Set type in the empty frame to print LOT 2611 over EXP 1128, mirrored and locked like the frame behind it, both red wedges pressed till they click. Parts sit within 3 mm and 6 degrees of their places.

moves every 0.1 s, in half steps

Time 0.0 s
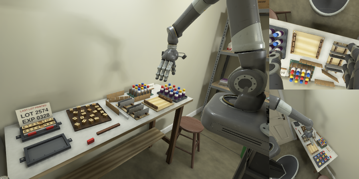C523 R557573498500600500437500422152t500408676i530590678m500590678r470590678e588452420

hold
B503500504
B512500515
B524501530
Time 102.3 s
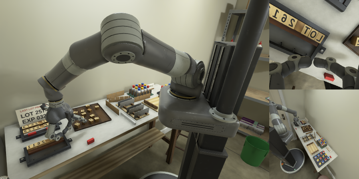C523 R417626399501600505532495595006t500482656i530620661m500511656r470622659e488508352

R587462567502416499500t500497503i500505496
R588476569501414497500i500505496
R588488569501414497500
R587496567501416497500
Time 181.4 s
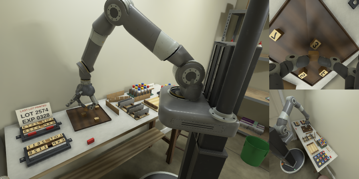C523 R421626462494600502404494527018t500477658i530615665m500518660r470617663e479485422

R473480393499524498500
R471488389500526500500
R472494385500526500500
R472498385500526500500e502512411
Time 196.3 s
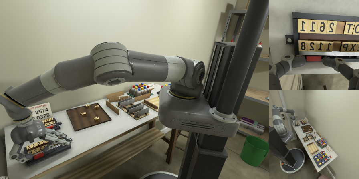C523 R397635373507600505576491565037t500468658i530620661m500529661r470621661e481524353

Ri500504497r500505496
Ri500503497
R500498500t500501500
R500494500i500502498
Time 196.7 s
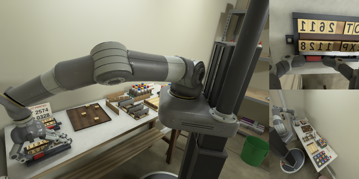C523 R397635373507600505576491565037t500468658i530620661m500529661r470624657e481524353

R502484504i500503497
R503480505i500503497
R502486504i500505496
hold
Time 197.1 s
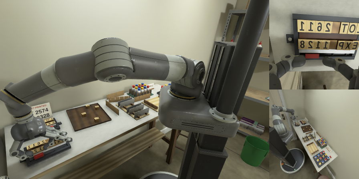C523 R398631374507600505576491565037t500469658i530621661m500529661r470624657e481522353

hold
R511464515t500499500m500501499
R524428531500502500500
R535414545m500501500
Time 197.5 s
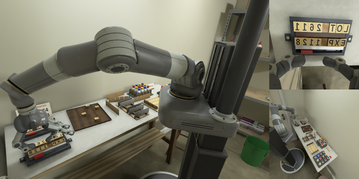C523 R401621378506600505576492564038t500468658i530623658m500530660r470624657e484515353

R544424554500502500500e531432501
R553446568e528442502
R562470583502502499500
R568488591
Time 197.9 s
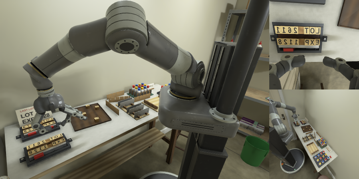C523 R414611394506600505577492563039t500468658i530623658m500530660r470624657e490501353

R572498594499502498500
R574500593
R573500596
R572500594
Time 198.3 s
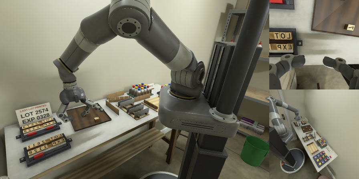C523 R430611415506600504578493563039t500468658i530623658m500530660r470624657e492491359

R572500594
R572500594502502499500
R572500594
R572498594
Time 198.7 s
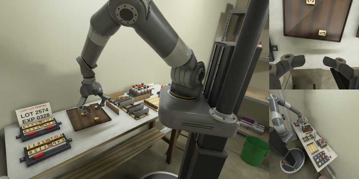C523 R446612435506600504578493562039t500468658i530623658m500530660r470624657e491484369

R572498594e488480550
R572500594e486482553
R572500594e487482562
R572500594500502500500e487484566
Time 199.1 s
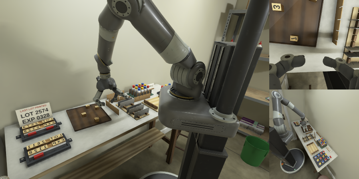C523 R462611456506600504578493562039t500468658i530623658m500530660r470624657e489479382

R574500593
R572500594
R571500592
R572500594
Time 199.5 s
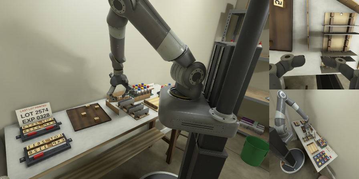C523 R479612477506600504578493562039t500468658i530623658m500530660r470624657e487476399

R574498593
R572498594500502500500
R572500594
R572500594
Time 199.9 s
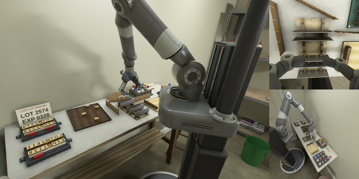C523 R495612497506600503579494561039t500468658i530623658m500530660r470624657e487476419

R571500592
R571498592
R574498593503502501500
R574500593
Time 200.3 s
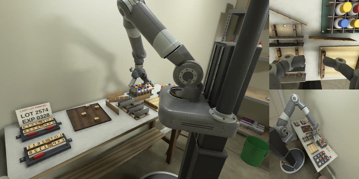C523 R511611518505600503579494561039t500468658i530623658m500530660r470624657e490478439

R572500594e516526583
R572498594
R571500592
R573500592
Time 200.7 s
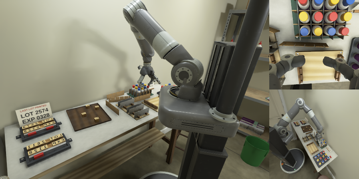C523 R527612538505600503579494561039t500468658i530623658m500530660r470624657e495484458

R572498594500502500500
R572498594
R572500594
R573500592
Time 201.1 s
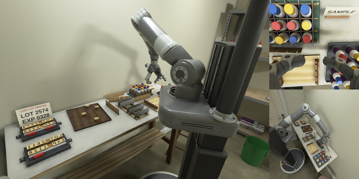C523 R544611559505600502580494560039t500468658i530623658m500530660r470624657e505492476

R573498592
R572500594
R572500594503502501500
R570504591
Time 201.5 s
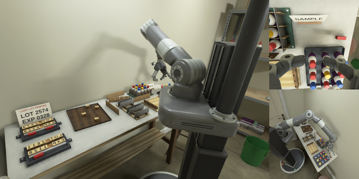C523 R560612579505600502580495559039t500468658i530623658m500530660r470624657e519503491

R566510586
R555530573
R544550559503502501500
R533564546
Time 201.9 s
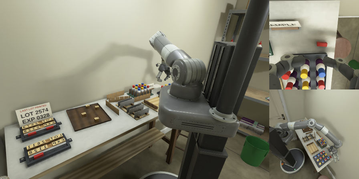C523 R572620594505600502581495559039t500468658i530623658m500530660r470624657e535519503

R527568538
R517554527503502501500
R509536518
R502516508
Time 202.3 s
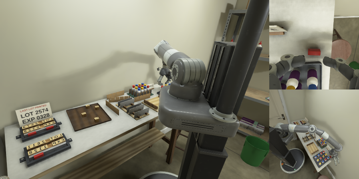C523 R576630599504600502582495558039t500468658i530623658m500530660r470624657e545533507

hold
R498498501502500499500
hold
R500502500
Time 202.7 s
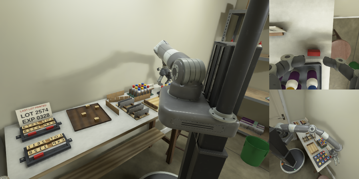C523 R576630599505600503582494558039t500468658i530623658m500530660r470624657e544533507

R502508499500502500500
R502516499500504500500
R500524500
R500526500500504500500
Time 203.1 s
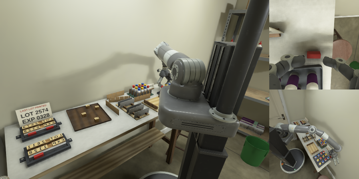C523 R576634599505600503583494556039t500468658i530623658m500530660r470624657e545535507

R500518500
R500510500
hold
R500502500
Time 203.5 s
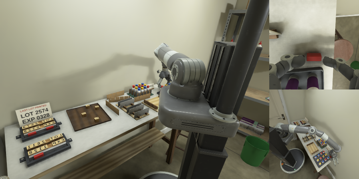C523 R576636599505600503583494555039t500468658i530623658m500530660r470624657e546537507

R500500500
hold
hold
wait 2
R501498497
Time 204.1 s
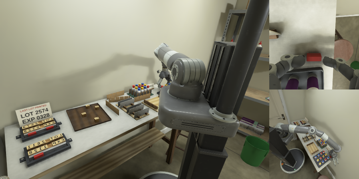C523 R576636599505600503583494555039t500468658i530623658m500530660r470624657e546537507

hold
hold
hold
Rt500505500m500496500
Rm500495500
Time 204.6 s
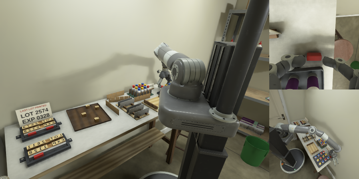C523 R576636599505600503583494555035t500470658i530623658m500528660r470624657e545537507

Rt500505500m500495500
Rt500503500m500495500
Rt500502500m500495500
Rt500498500m500499500
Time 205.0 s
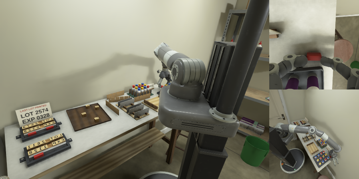C523 R576636599505600503583494555028t500473658i530623658m500524661r470624657e545537507

Rt500499499i500499500m500498498r500498502
Ri500498501r500496503
R500498500t500501499i500498501m500497499r500496503
R499488498t500502500i500501499m500498500r500497503
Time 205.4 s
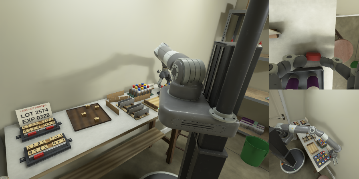C523 R576636599505600503583494555027t500472657i530616664m500522659r470620661e545537507

R498474496m500498500r500496503e487482495
R493448490500498500500i500504497r500495504e471462490
R487422482i500509492m500500501r500505496e464436484
R479400475500498500500t500501500i500506494m500499500r500504497
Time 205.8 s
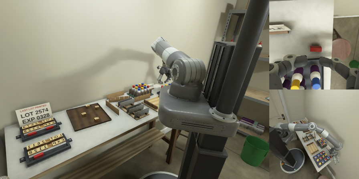C523 R574623596505600504583494556024t500473658i530619662m500521660r470621660e540528505

R476394467t500503500i500506494m500500501r500506495
R475412466497498499500t500502500i500504496m500498500r500501499
R485456478497498499500t500503500i500506495m500500501r500503497
R497492493
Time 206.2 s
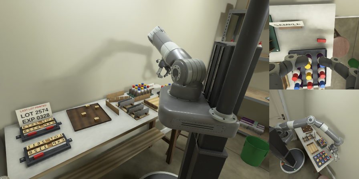C523 R570608591505600504582494557021t500476658i530621661m500520660r470623658e532512500

Rt500501500m500501500
hold
hold
R504492505t500496500m500504500 B500500500
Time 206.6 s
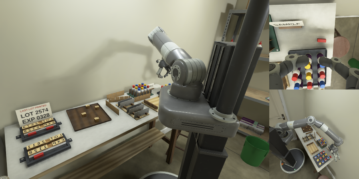C523 R570608591505600503582494557021t500476658i530624657m500521660r470625657e532513500

R510488511t500491500m500509500
R518496523
R524512531500502500500
R520546528
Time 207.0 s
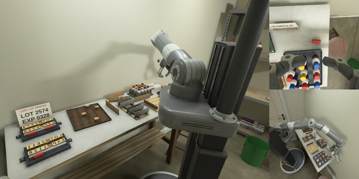C523 R574609596505600503582494556038t500469658i530624657m500529660r470625657e538517503

R513574518
R507586510
R503584505
R502564504
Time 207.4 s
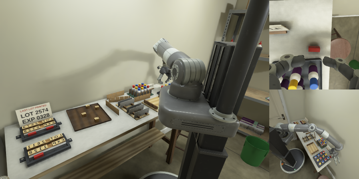C523 R575627598505600502582495556039t500468658i530624657m500530660r470625657e543530506

R502540504
R501518502
hold
hold
hold
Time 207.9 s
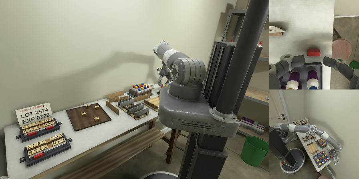C523 R576631599505600503582494556039t500467658i530624657m500530660r470625657e544533507

R499508498500502500500
R500516500500504500500
R500522500500504500500
R500522500502504499500
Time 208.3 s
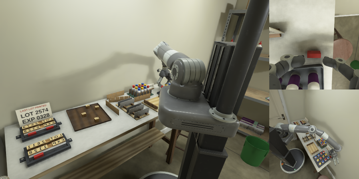C523 R576634599505600503584494555039t500467658i530624657m500530660r470625657e544535507

R500518500
R500510500
hold
hold
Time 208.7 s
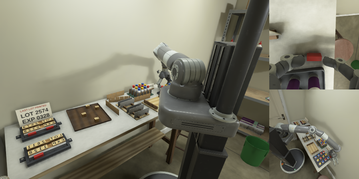C523 R576637599505600503584494554039t500467658i530624657m500530660r470625657e544537507

R500500500
hold
Rt500506500m500496500
Rt500507500m500495500
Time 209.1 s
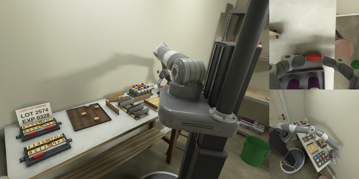C523 R576637599505600503584494554035t500470658i530624657m500528660r470625657e544537507

Rm500495500
Rm500495500
Rt500502500m500496500
Rt500498500m500498499r500499501
Rt500498499i500497502r500495504
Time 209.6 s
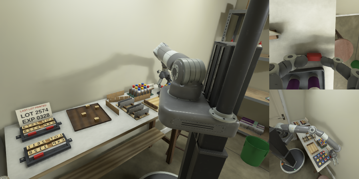C523 R576637599505600503584494554028t500473658i530624657m500525661r470625657e544537507

Rt500500499i500496503m500496498r500493506
Ri500496503m500497499r500493506
Ri500494505r500495504
hold
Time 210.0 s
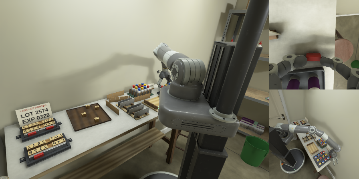C523 R576637599505600503584494554028t500472658i530619661m500524660r470617663e544537507

R500496500r500498502
R500490500i500498502
R499478498
R499468498i500500499r500503498
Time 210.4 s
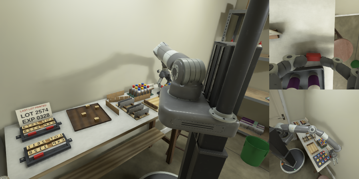C523 R576635599505600503584494554028t500472658i530616664m500523660r470616665e544535507

R500468500i500503498
R500476500i500502498
R500488500i500499501
R500496500498500501500
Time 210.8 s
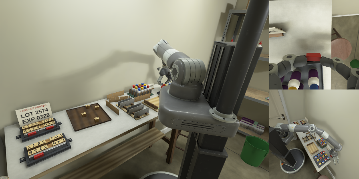C523 R576629599505600503584494554028t500472658i530617664m500523660r470617664e543532506

hold
hold
R498488496i500501499
R494470492
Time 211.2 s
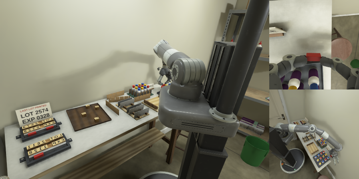C523 R576629599505600503584494554028t500472658i530615665m500523660r470617664e543531506

R487440482
R481418474500496500500i500499501e455430475
R473406466
R469410457500496500500
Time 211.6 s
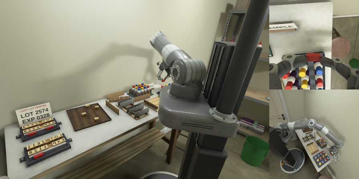C523 R571612594505600504583494555028t500472658i530615665m500523660r470617664e535517502

R459430442i500501499
R448456428497498499500
R436480418
R431494411i500499500
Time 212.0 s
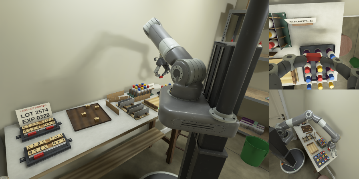C523 R560602579505600504582494556028t500472658i530616664m500523660r470617664e521499490

R430500405
R432500404e437454428
R430500405498498501500e442458426
R428500406
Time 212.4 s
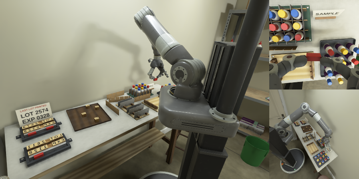C523 R545602559504600504582494557028t500472658i530614665m500523660r470617664e508488474

R431500407
R431500407497498499500
R431500407
R429500408
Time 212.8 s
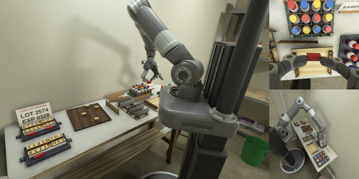C523 R529602538505600504581494558028t500472658i530614665m500523660r470617664e499479456

R431500407
R431500407
R431500407
R431500407498498501500
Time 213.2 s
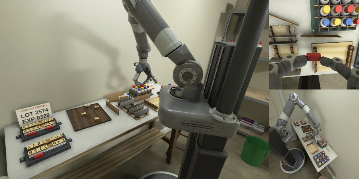C523 R514602518505600504581494558028t500472658i530614665m500523660r470617664e495473438

R431502407e485486414
R432502409499498498500e487492413
R430500409e494492414
R432500409e500492416
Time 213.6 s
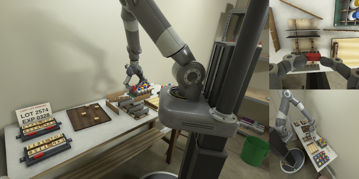C523 R498602498505600504581493559028t500472658i530614665m500523660r470617664e492470418

R434500408e503496419
R431500407498498501500e506498420
R429500408e508502421
R431500407e510506424
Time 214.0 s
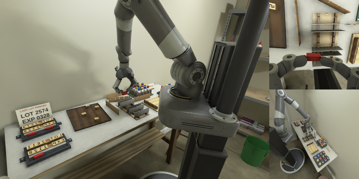C523 R483602477505600504580493559028t500472658i530614665m500523660r470617664e493470399

R434502408e511508426
R432500409498498501500e513510430
R431500407
R432500409
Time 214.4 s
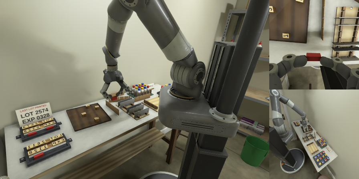C523 R467602457505600504580493560028t500472658i530614665m500523660r470617664e496473382

R432500409
R432500409498498501500
R432500409
R431500407
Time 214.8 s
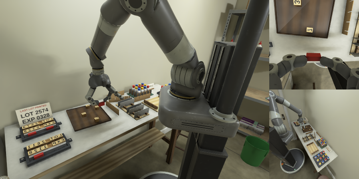C523 R454602439505600504579493560028t500472658i530614665m500523660r470617664e498477369

R431500407498498501500
R432500409
R432500409
R432502409
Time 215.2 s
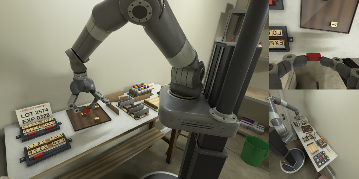C523 R436602416505600504579493561028t500472658i530614665m500523660r470617664e499483359

R433502410500498500500
R436506413
R445522427499498503500
R454542442
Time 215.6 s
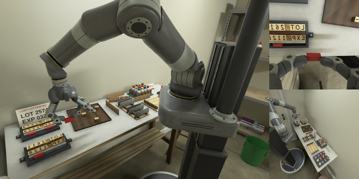C523 R424603399506600505578493562028t500472658i530614665m500523660r470617664e497492353

R469564457498498501500e475554481
R476578469498498501500
R481582474499496503500
R482574477
